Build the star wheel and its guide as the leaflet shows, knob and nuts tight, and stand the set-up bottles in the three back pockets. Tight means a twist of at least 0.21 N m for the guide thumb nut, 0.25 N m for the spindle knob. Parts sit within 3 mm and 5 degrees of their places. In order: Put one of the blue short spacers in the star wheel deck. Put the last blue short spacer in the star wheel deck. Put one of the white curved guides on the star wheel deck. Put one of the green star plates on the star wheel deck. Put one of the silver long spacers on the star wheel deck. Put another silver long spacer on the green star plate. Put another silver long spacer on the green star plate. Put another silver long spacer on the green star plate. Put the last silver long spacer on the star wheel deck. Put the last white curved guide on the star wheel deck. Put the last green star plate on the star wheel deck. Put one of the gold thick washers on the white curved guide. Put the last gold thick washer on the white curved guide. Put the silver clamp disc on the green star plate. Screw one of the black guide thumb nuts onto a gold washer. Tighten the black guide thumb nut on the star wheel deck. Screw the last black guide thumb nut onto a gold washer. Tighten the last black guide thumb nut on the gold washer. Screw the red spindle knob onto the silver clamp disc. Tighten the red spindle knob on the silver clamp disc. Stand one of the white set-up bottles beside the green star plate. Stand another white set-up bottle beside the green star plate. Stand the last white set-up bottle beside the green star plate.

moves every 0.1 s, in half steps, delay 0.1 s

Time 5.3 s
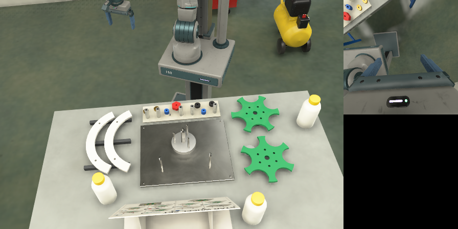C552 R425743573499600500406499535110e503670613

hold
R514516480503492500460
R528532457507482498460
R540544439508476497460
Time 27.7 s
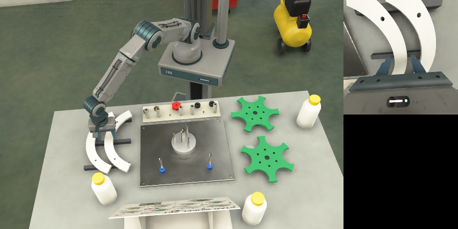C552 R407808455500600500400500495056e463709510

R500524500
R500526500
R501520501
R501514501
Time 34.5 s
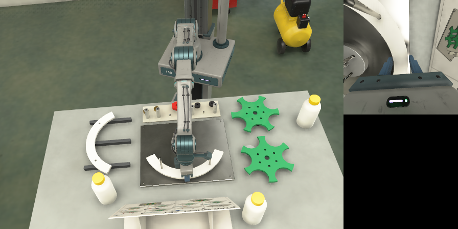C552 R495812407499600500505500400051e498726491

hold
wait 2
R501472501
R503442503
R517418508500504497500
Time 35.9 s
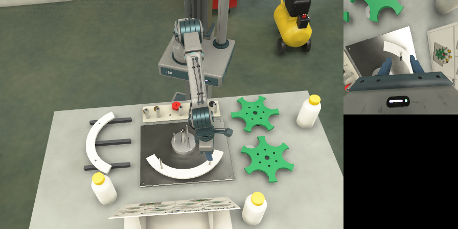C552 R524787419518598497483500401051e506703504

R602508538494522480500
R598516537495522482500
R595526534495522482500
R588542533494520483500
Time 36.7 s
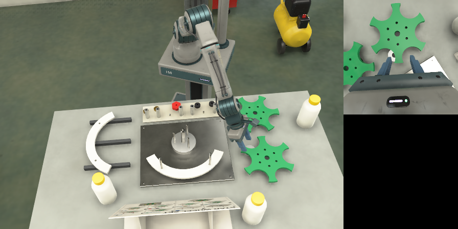C552 R562800433538591481455500411051e514696511

R503528503499500499500
hold
hold
hold
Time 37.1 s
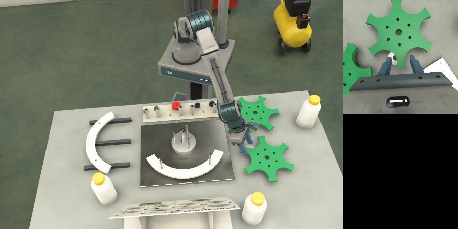C552 R564807434539590480454500411051e514699508

hold
hold
R500520500
R500538500
R500542500
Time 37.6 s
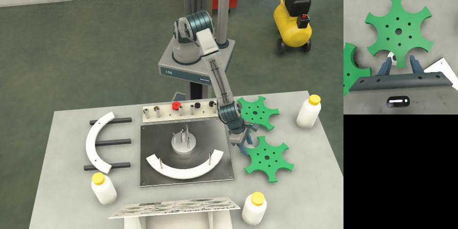C552 R564812434539590480454500411051e514701507

R500530500
R500520500
R500512500e507506496
R500506500
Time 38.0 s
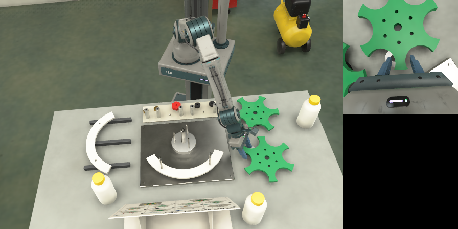C552 R564816434539590480454500411051e513703504

hold
hold
R500500500500500500460
R500500500500500500460
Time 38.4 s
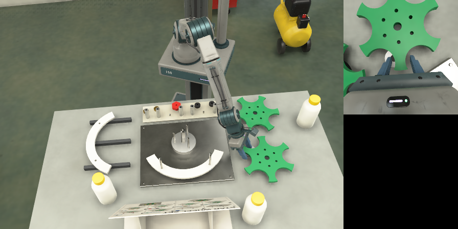C552 R564817434539590480454500411045e514704504

R500500500500500500460
R500498500500500500490
R500498500500500500490
R500500500500500500490
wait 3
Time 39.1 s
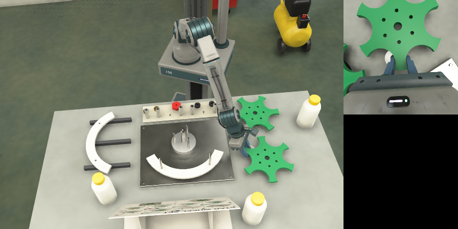C552 R564817434539590480454500411029e515704504

hold
R499470501
R497440503
R489412506499502499500
R475402512499506499500
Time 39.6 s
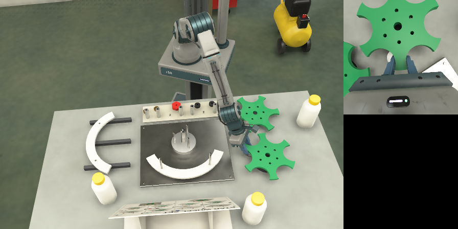C552 R564809434538590480454500411029e515700507

R452406518499510499500
R435420526499512499500
R420438531501514499500
R413450535501516499500
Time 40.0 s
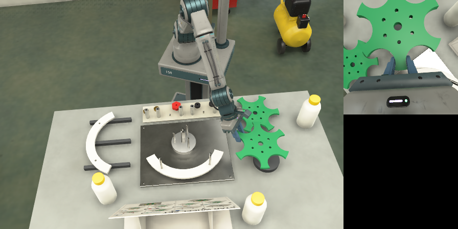C552 R550789439536590476446499416029e508685522

R407462538500518500500
R403470540500518500500
R400480540500518500500e471470553
R399484541499518499500e474474550
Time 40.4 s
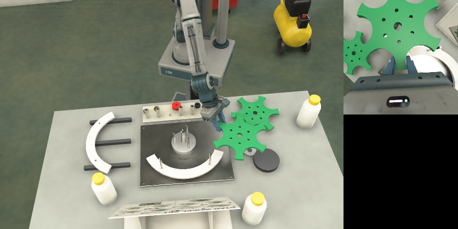C552 R532783446533590472437499422029e502678531

R400488542499518499500
R400488542500518500500
R399490541500518500500
R400492540500518500500
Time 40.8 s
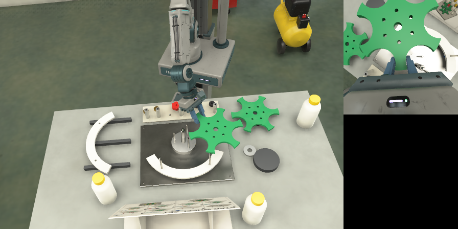C552 R508780456529590467426499433029e495672544

R399494541500518500500
R402496541500518500500
R418500535499516499500
R438504526499512499500
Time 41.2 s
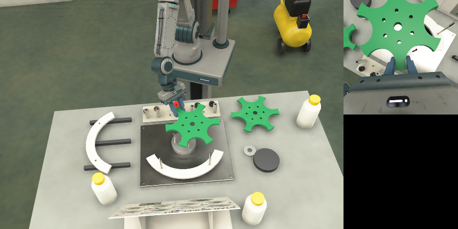C552 R487780465524590463418499443029e492670551

R462508516500508500500
R483508506
hold
R500502500
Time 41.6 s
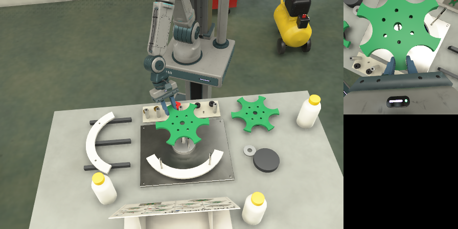C552 R482781467523590463416499446029e490670551

hold
R500498500499500499500
hold
hold
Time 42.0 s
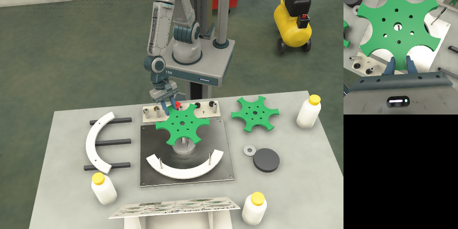C552 R482781467523590463416499446029e490670551

R500526500
R500552500
R500554500
R500538500
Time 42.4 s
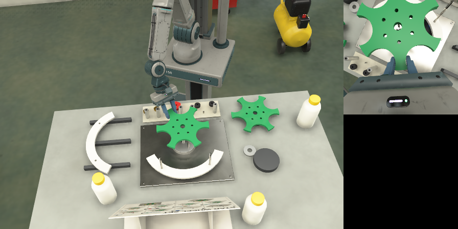C552 R482790467523590463416500446029e487673546

R501528501
R500524500
R499524499
R500532500
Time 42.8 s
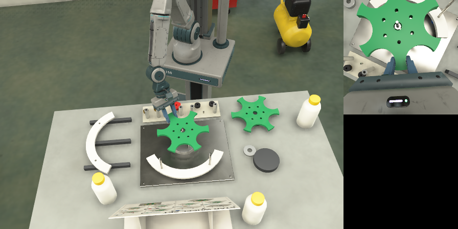C552 R482796467523590463416499446029e484675542

R500554500
R500574500
R499568501
R499550501
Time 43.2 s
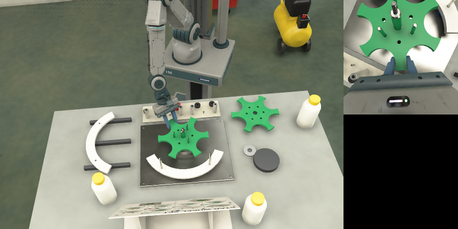C552 R482810467523590463416500446029e474682534

R500530500
R500518500
hold
hold
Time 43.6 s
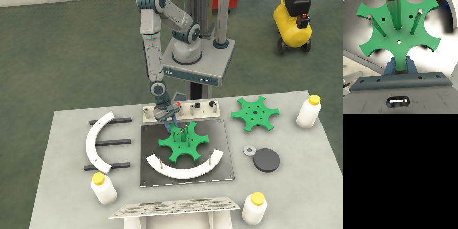C552 R482814467523590463416499446029e469685532

hold
R500500500500500500514
R500500500500500500511
hold
hold
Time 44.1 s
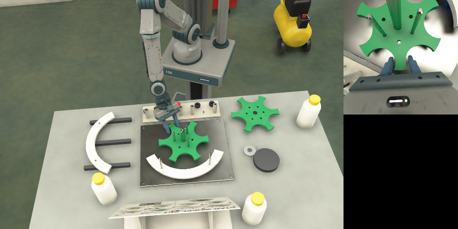C552 R482814467523590463416499446040e469685532

hold
hold
R500470500
R497442503501502501494
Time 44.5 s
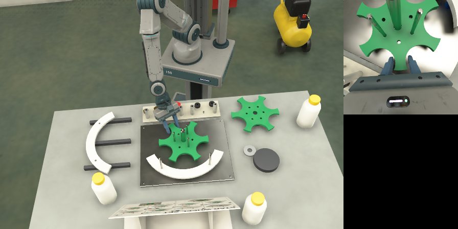C552 R482814467523590463416500446040e469685532

R485428524506506503500
R464436549511512505500
R444454572517518508500
R436474583519520510500
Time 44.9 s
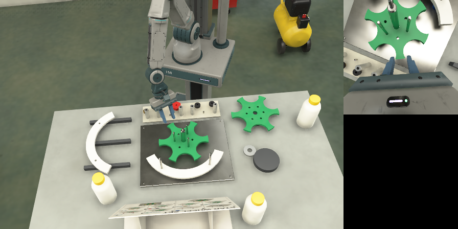C552 R477800473518592466412500452034e482676541

R440490579517518508500
R451500564516516507500
R469506543511510505500
R486508520506504503500
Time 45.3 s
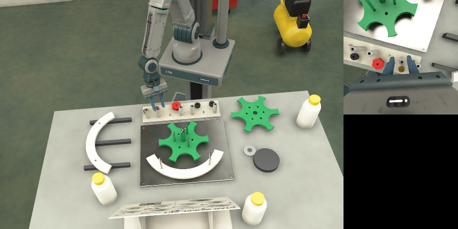C552 R465798489509597476407499463034e488671549

R493506507503502500500
R497504503
hold
hold
hold
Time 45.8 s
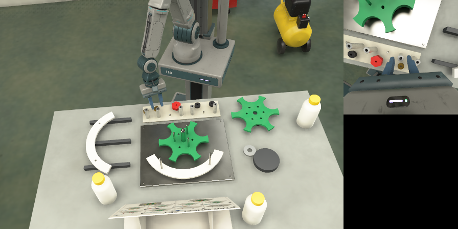C552 R464799490509597477407500464034e487671549

R500522500
R500544500
R500548500
R500536500e485516472
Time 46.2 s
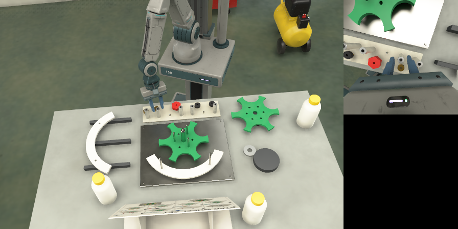C552 R464805490509597477407500464034e485673545

R500522500e491510480
R500514500
R500508500
hold
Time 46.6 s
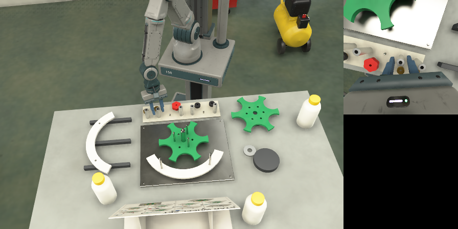C552 R464810490509597477407500464034e482676541

R500500500
R500498500500500500466
hold
R500500500
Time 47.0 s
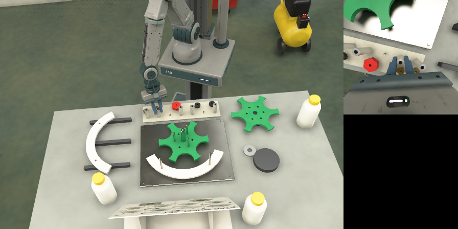C552 R464810490509597477407500464019e482676541

hold
hold
hold
R500472500
R500442497
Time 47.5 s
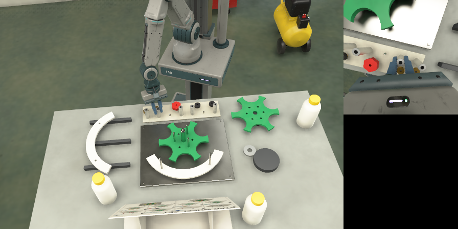C552 R464808490509597477407500464018e483675542

R503420486501502501500
R501418467501506501500
R502430438500512500500
R504444415500516500500
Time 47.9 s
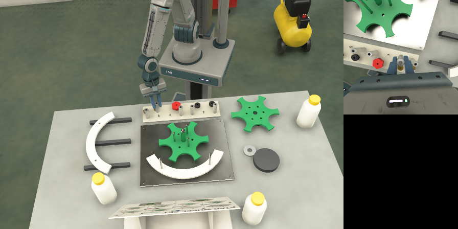C552 R464791483507597477405499469018e492671549

R507456401500518500500
R508462397500520500500
R507464395499520499500
R506466394499520499500
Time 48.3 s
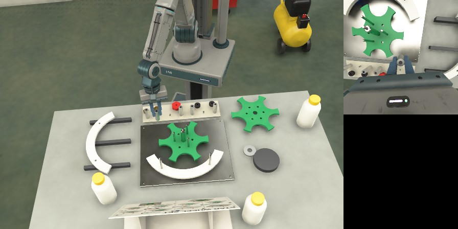C552 R466782461504597476402500482018e495674540

R507470395499520501500
R507472395499520501500
R507470395499520501500
R506472394499520499500e517546433
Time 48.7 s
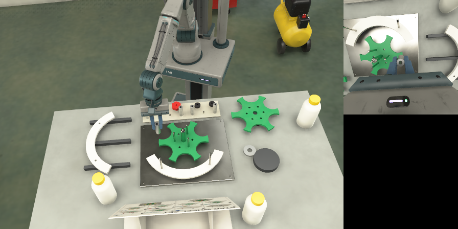C552 R468776439500597476400499497018e497681527

R506474394499518499500
R507476398499518501500
R505484421499516501500
R503492445499510501500
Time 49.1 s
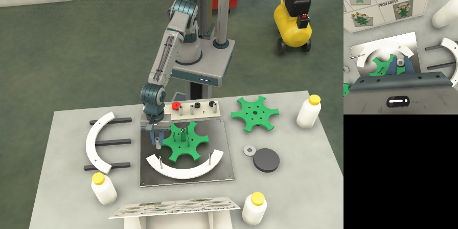C552 R469771418497597476401499511018e500693513

R501500470
R500506489499502499500
hold
R499502501
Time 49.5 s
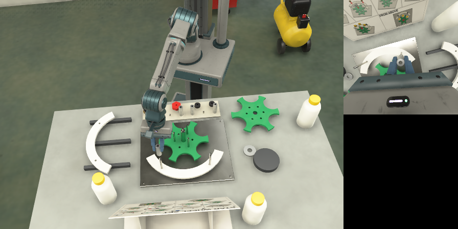C552 R470772414496597476401500513018e500696510

hold
hold
R500500500
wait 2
R500520500
R499536501
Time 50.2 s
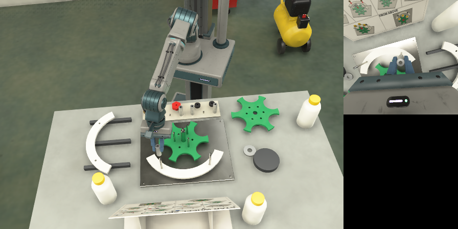C552 R469772414497597476401500513018e499696510

R499538501
R500528500
R501536501
R500554500
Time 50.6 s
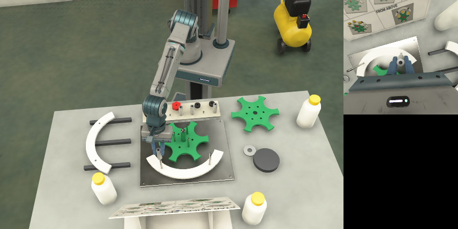C552 R469780414497597476401500513018e499697509

R500574500
R500580500
R499568501
R499548501
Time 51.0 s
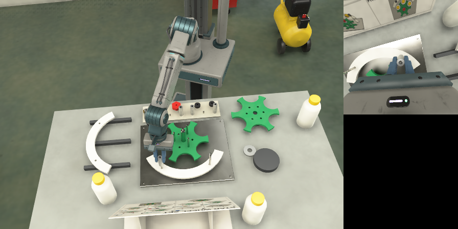C552 R469797414497597476401500513018e498703504

R500528500
R500516500
R500506500
hold
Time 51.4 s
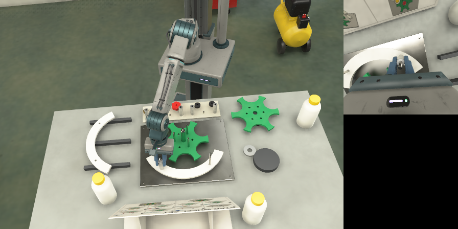C552 R469801414497597476401500513018e498705503

hold
R500502500500500500514
R500502500500500500511
hold
hold
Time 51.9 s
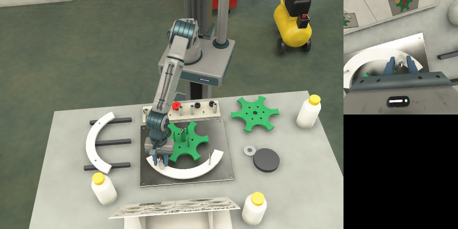C552 R469801414497597476401500513029e498705503

hold
hold
R500470500
R500438500
R499414501
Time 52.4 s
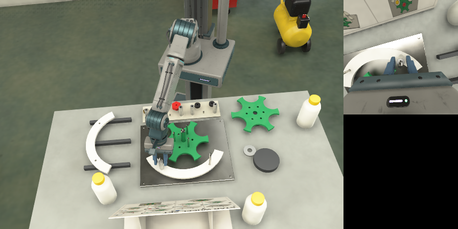C552 R469795414497597475401500513029e498702505

R499414507500500500504e512468525
R491438535503506500500
R483468570507510498500
R476494594510512498500
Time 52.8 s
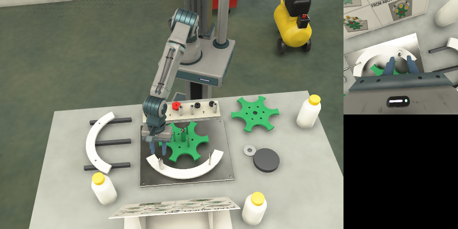C552 R468782422496597478401500517033e500694512

R473510605510514498500
R475522609510516498500
R472524609511516497500
R472526609511516497500
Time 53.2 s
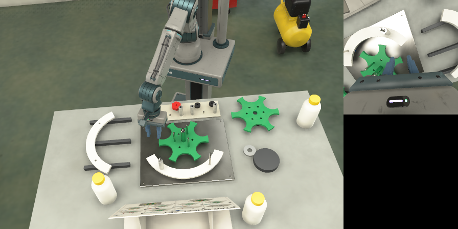C552 R463785442495599484403500526033e500686520

R473528608511516497500
R475528606511514497500
R475528606510514496500
R473530605510516496500
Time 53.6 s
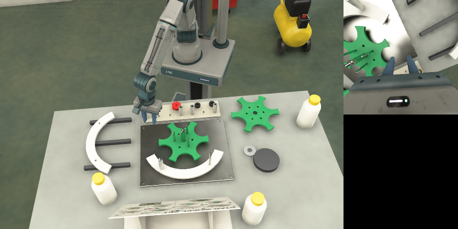C552 R457791465496600492407500536033e498680528

R475530604510516496500
R477530592508512497500
R483526575508510497500e493496510
R489518548506508497500e497500500
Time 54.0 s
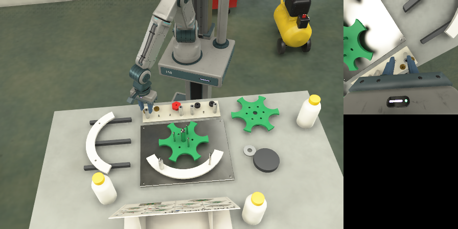C552 R451797485499600498411500546033e494677534

R495512523
R497506509
hold
hold
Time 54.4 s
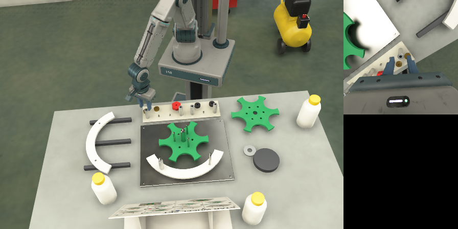C552 R450799490500600499412500548033e494677534

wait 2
R500522500
R500542500
R500546500
R500534500
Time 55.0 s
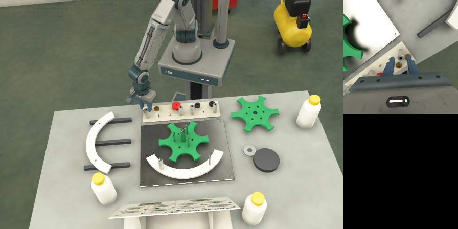C552 R450805490500600500412500548033e492680529

R500522500
R500514500
hold
R500502500
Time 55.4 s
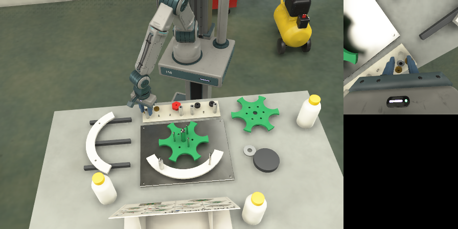C552 R450809490500600500412500548033e491682527

R500500500500500500466
hold
hold
hold
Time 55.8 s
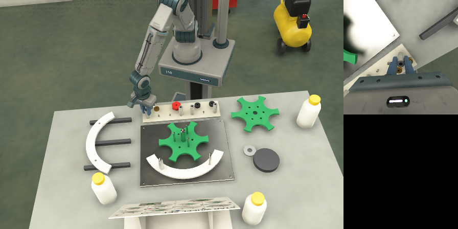C552 R450810490500600500412500548019e491682527

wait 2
R500472500
R501442499
R510422490
R521420476500502500500
